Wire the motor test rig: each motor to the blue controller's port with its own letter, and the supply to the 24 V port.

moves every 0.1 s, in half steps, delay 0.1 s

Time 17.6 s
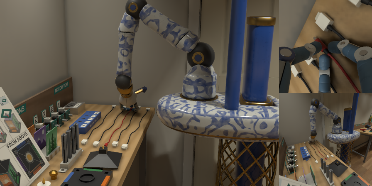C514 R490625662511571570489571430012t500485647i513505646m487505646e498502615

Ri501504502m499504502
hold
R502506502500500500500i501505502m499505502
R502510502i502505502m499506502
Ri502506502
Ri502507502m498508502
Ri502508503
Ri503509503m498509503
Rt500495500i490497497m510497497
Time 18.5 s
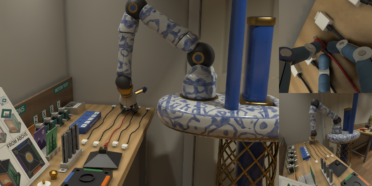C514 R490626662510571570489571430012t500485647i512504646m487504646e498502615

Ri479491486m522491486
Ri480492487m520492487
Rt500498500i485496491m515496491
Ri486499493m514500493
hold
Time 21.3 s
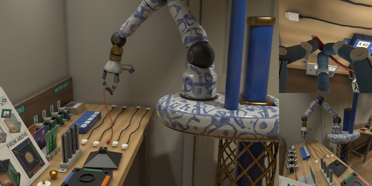C514 R463599655480598499450489414008t500479647i508500643m492499643e536485639

R463494459456514526500
R466496465456512526500
R481498479471508518500
R493500491
R499502494496500501500
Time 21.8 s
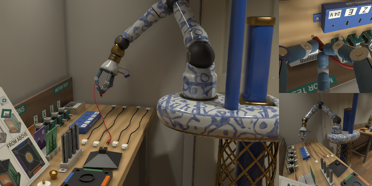C514 R454597646458586472446451431008t500479647i508500643m492499643e545495653

hold
hold
hold
Re495496495
Re479482477
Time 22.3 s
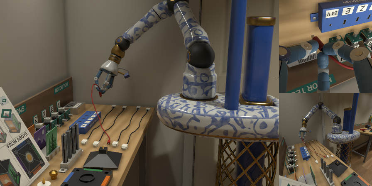C514 R454597645458586470447450432008t500479647i508500643m492499643e546496654

Re469472463
R500500500e463470459
Re461474458
R500500500500500498500e462476456
R500500500e460480454
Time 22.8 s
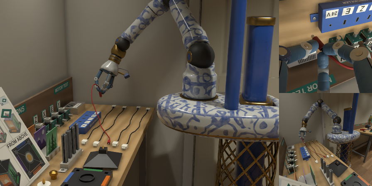C514 R454597645458585470447450432008t500479647i508500643m492499643e538490645

Re458482452
Re458484452
Re463490459
hold
hold
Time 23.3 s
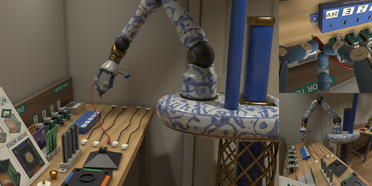C514 R454597645458586470447450432008t500479647i508500643m492499643e528485633

hold
hold
R498500498498500502500
R486504486481502509500e498518526
R472506472465506517500e499536548
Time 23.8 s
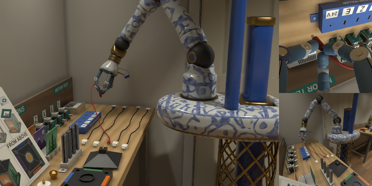C514 R454597645458585470447449432008t500479647i508500643m492499643e527486633

R464510467465506519500
R466514467474502515500
R472522470485500508500
R479528477
R486526484
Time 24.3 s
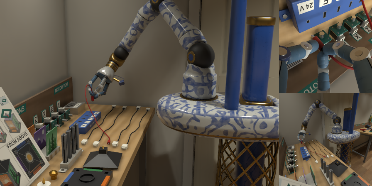C514 R445601636448570451452428449008t500479647i508500643m492499643e525496644

R493518491
R496510497
hold
hold
hold
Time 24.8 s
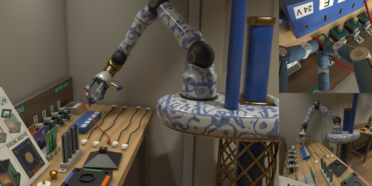C514 R443605634447570451453428449008t500479647i508500643m492499643e523498645

R502506500498502500500
R500512498498502502500
R500516498498500502500
R500518498498500502500
R500518498498500502500
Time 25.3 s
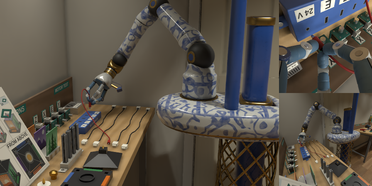C514 R443607634446569451453427450008t500479647i508500643m492499643e523500647

R500516498498500502500
R500510500
R500506500
R500506500
R500506500
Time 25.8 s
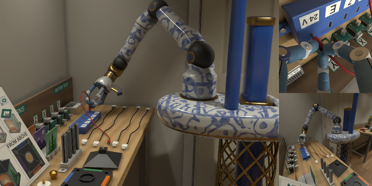C514 R443611633446567450454426451008t500479647i508500643m492499643e523504649

R500506500
R500508500
hold
hold
hold
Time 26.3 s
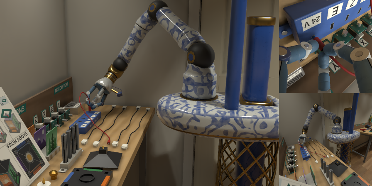C514 R443612634446567450454426451008t500479647i507501643m492501643e523505650

R502508500
R502512502502500498500
R503516505503500496500
R503518505505500495500
R503522505505500495500
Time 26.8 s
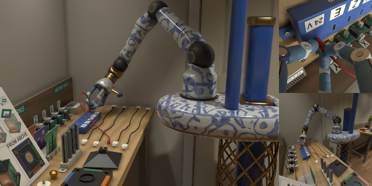C514 R444613634446568450453427451009t500479647i507504643m492503643e523505650

R504524503505500495500i487492492m514494492
R504526503505500495500i487492492m515493492
R502524502i486492491m515493491
hold
R500518500
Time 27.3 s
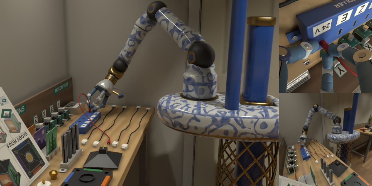C514 R445616635448570452452429449014t500480646i508510645m492510645e522506650

R497506495
R493496493
R493490493m514491491
R495490495i485495491m514495492
R496494497i486498492m514499492
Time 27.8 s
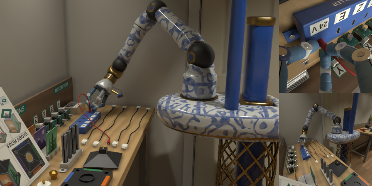C514 R444614634448571452451430449009t500479647i508504644m493503644e521504648

Ri486500493m514501493
hold
hold
R500496500t500505500i504505503m496505503
R502494502t500504499i500502501m500502501
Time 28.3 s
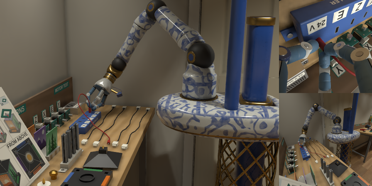C514 R443614634449572453450430448008t500479647i508502644m493502644e521504648

R505490505t500509496i493498497m506498497
R507488507t500502500i505505502m494504502
R512480512i506504502
R518470517
R527454524m497502501
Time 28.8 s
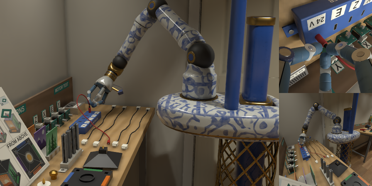C514 R445611636449572453450430448010t500485646i510506646m490506645e523501647

R533436525e530452474
R541414510497504495500e537434455
R542402486491508491500e541426441
R538412461481518479500
R530432442468530465500
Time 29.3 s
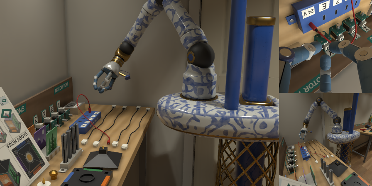C514 R456589637449572453444431454015t500484647i513508646m487507646e533483634

R522456432464536457500
R518470430464538455500
R516480431466538453500
R513488433466538451500
R511496435467540449500
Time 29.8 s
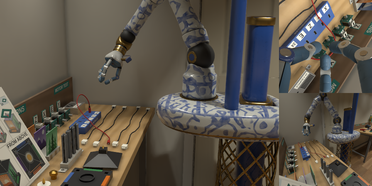C514 R462579619461574446412453499015t500484647i513508646m487508646e534476621

R511502437469540449500
R511508437473540450500
R511512439475542448500
R510516441475542446500
R510520441477540444500
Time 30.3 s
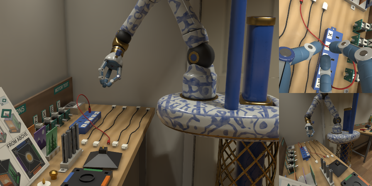C514 R465581602473574439409502542015t500484647i513508646m487508646e530475615

R510526443479540445500
R508530445481540445500
R508534445483540445500
R508540445486540443500
R508546445488540444500
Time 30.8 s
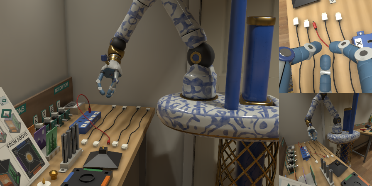C514 R467588588486573433439547564015t500484647i513508646m487508646e523478613

R508554445490540444500
R508564443492538444500
R508570445495532451500
R507572450498520471500
R506566458499508490500
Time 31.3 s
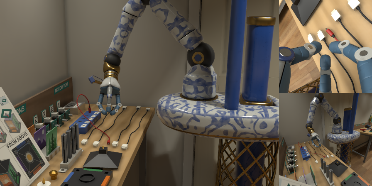C514 R470606571500571429498571571015t500484647i513508646m487508646e505491610

R504550470
R500534484
R501516492
hold
hold
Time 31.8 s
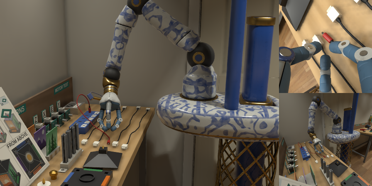C514 R470616565500570429501571570015t500484647i513508646m487508646e500497611

hold
R499504496500498500500
R500508488
R500514484500496502500
R500518482500494502500
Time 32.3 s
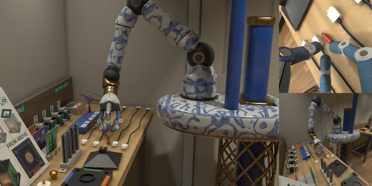C514 R470617564500571429500571571015t500484647i513508646m487508646e499497610

R498522484500494500500
R498524486500496500500
R499520490
R501516494
R501512496
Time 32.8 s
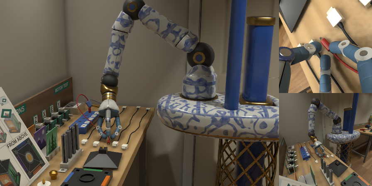C514 R470623560503570429497571570015t500484647i513508646m487508646e495502609

R500512498
R500512500
R500510500
R500508500
Ri500503501
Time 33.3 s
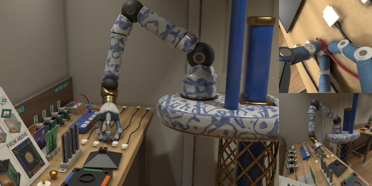C514 R470626560503570429497571570013t500484647i513505646m487506646e494505610

Rm500504501
Ri501505502m500505502
Rt500495500i489497497m511497497
Ri478491486m521492487
Ri480492487m519492488
Ri485496490m515496491
Ri486500492m514500493
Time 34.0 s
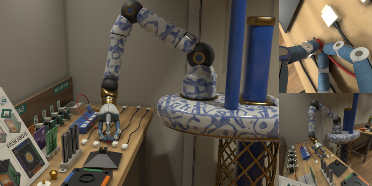C514 R470627559503570429497571570009t500480647i508500643m491500643e494506610

Ri486500493
hold
hold
hold
hold
R500492500
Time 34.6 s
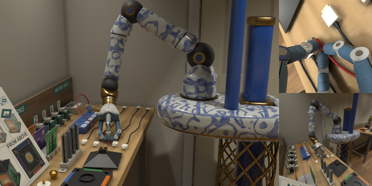C514 R470626559503570429497571570009t500479647i508500643m492500643e494506610

R500484502
R497472506
R494458513502500500500
R488442525506498501500
R483430536510498503500
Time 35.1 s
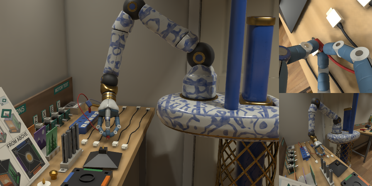C514 R469621561502571430497570571009t500479647i508500643m492500643e497500609

R477422551519498509500
R471420563531498512500
R468424570539498513500
R466436572540496514500
R463446576542496514500
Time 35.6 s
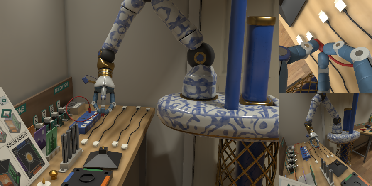C514 R463601576497584446490553584009t500479647i508500643m492501643e512483601

R463454574545496512500
R463460576547496513500
R463466576547494513500
R463474578549494511500
R463478578549496509500
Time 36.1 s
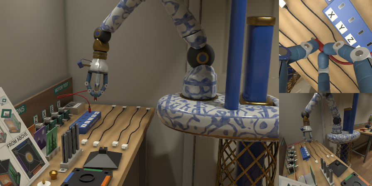C514 R453589597487598483482515597009t500479647i508500643m492501643e522475593

R461484579549496509500
R461488579549494509500
R458494581550494507500
R460500583550496507500
R458506587550496507500
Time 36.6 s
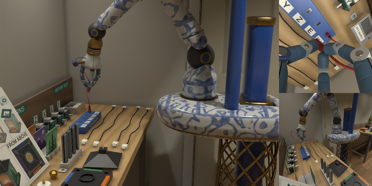C514 R443584619479595524479471593009t500479647i508500643m492501643e519478584

R457510589548496505500
R455516591546496502500
R453526592544498502500
R450538596536498503500
R450548598530498502500
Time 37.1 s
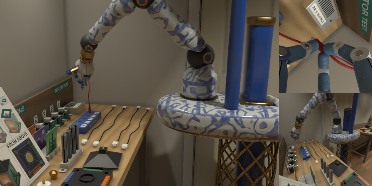C514 R430588647475575562478433571009t500479647i508500643m492501643e499498571

R458554587
R466554568508498501500
R477548547
R483542532
R487532518
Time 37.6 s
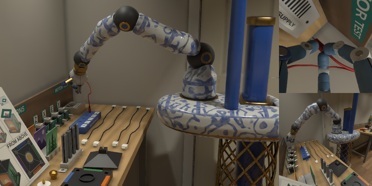C514 R420600666474567569478426564009t500479647i508500643m492501643e487515578

R492520511
R497510506
hold
hold
hold
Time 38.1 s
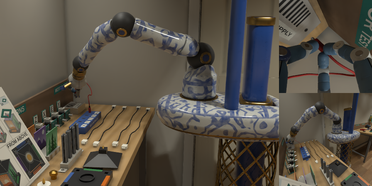C514 R418604668474567569478426564009t500479647i508500643m492501643e486517579

hold
R502512500506500503500
R502520498514500504500
R502522498518500504500
R502520498516500504500
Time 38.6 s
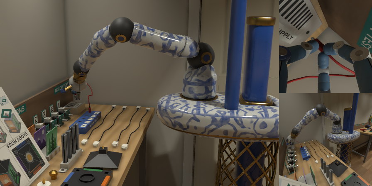C514 R419606668473562573480422559009t500479647i508500643m492501643e485522575

R502512500510500503500
hold
hold
hold
R498502502
R498504502
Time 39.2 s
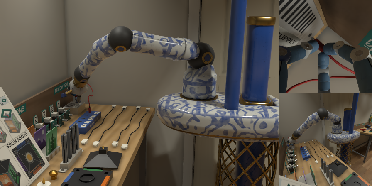C514 R419608668471558577481418554009t500479647i508500643m492501643e484530569

R500506502
R500506500
R500506500
R500506500
R502506500
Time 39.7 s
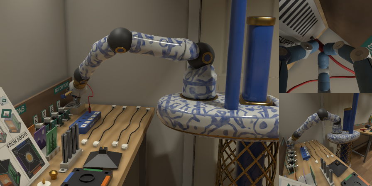C514 R418610668472558577481418554009t500479647i508500643m492501643e483531569

R502506500
R500506500
hold
hold
hold
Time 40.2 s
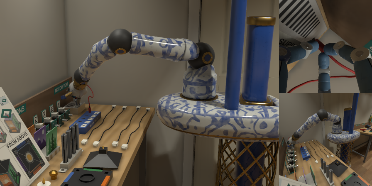C514 R418611668471558577481418554009t500479647i508501643m492502643e483532569

hold
R502502502490502497500
R500502502483502494500
R499500504479500493500
R500498502479498493500
R500500500485500494500
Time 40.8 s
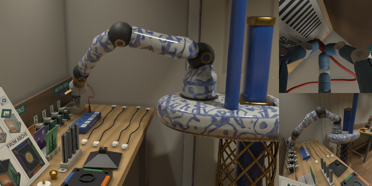C514 R419611668474565571479424562009t500479647i508502643m492502643e483525577

R498500500
R498500498498500500500
hold
hold
hold
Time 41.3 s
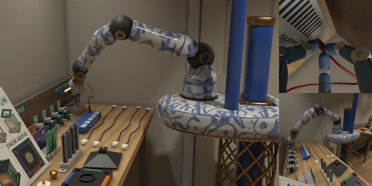C514 R418611668475571566477429567009t500479647i508502644m492502644e484520583

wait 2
R500502500
R502506498
R503510494
R503516492
R503520492
R503522492
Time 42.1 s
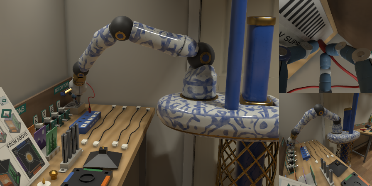C514 R419612667475570567477429567011t500479647i508505644m491505644e484521582

R503524492
R503526494i485490490m514491491
R501528496t500499500i485490490m514491491
Rt500496501i485489491
R500522498t500494502
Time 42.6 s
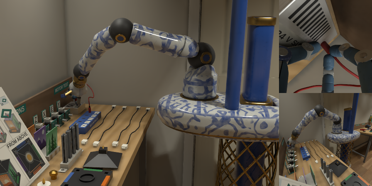C514 R419614665475570567478428566015t500483645i508512645m491512645e484523580

R500510502t500490503m514488491
R499500506
R497494508
R497494508t500500501
Ri485494492m514495492
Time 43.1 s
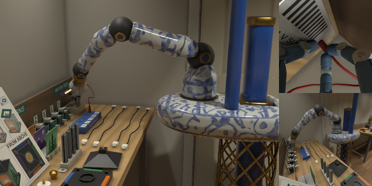C514 R419613667475570567477429567013t500477647i508505645m491505644e484522581

Rt500506499i486497492m514497492
R500500500t500502500
hold
Ri505504501m493505502
R500498498t500497500i514509502m487509503
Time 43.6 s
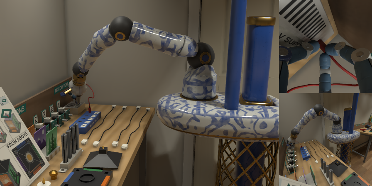C514 R419612667475571566477429567010t500480647i508504644m491504644e484521582

R502496498i516510503m485510503
R503492496i510506502m491505502
R503488490i502501501m499500500
R504480484i498499500
R507470477
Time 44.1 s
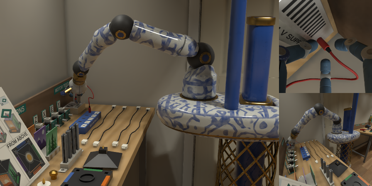C514 R419610665475571566477429567031t500478647i521512647m479512647e485520581

R513456465
R517444452498500500500
R521436434486502502500m501500500
R525436423471504504500
R527440419461504507500
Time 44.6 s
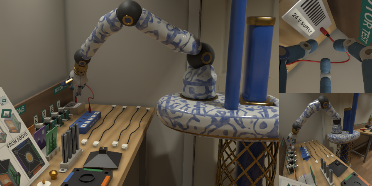C514 R424595650474577559479436574029t500478647i519511647m481511647e495501576

R527450419457506506500
R525462421455506504500
R523470420453508502500
R523476422451508501500
R523484422449508501500
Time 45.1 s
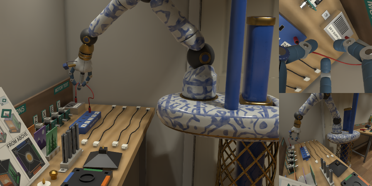C514 R431587630473592530486466593029t500478647i519511647m481511647e509485585

R525492425450508499500
R523498424450510497500
R523504424450510495500
R523510424448508495500
R522518426448508493500
